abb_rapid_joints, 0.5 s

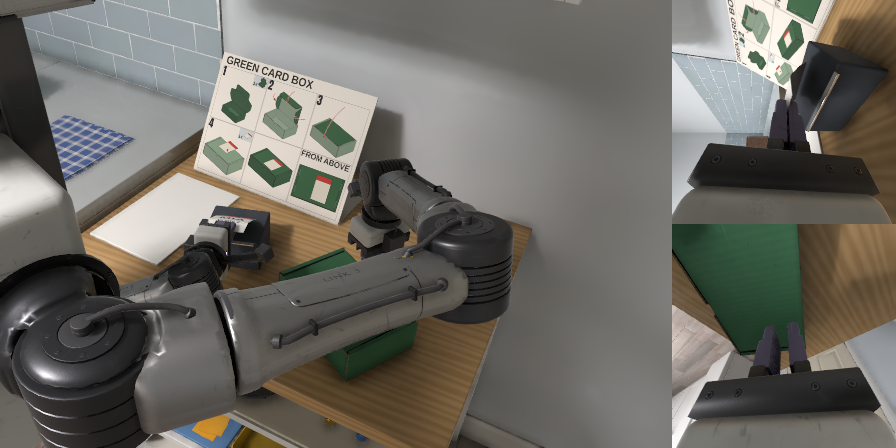R joints 90 23 -108 83 92 -72 -20, 580 -100 147, 0 0 -100, 98 -18 0, 14. L joints 2 8 -38 115 -70 -82 -23, 452 168 128, 78 60 -14, -11 -9 -99, 0. Torso joints 437. Base. Camera -54 -564 838, 59 52 -62, 70 -71 7
T_ROB_R: MoveAbsJ [89.6,22.7,-108.4,82.6,92.2,-71.5,-19.8], vmax, fine, tool0;
T_ROB_R: g_MoveTo 13.5;
T_ROB_L: MoveAbsJ [1.6,7.6,-37.8,115.1,-70.4,-82.3,-23.1], vmax, fine, tool0;
T_ROB_L: g_MoveTo 0.3;
Set_torso [436.7];
Set_base [0.0,0.0,0.0];

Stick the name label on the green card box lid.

T_ROB_L: MoveAbsJ [2.4,6.9,-37.5,118.1,-70.1,-83.3,-27.0], vmax, fine, tool0;
T_ROB_L: g_MoveTo 0.0;
Set_base [0.1,0.0,0.0];
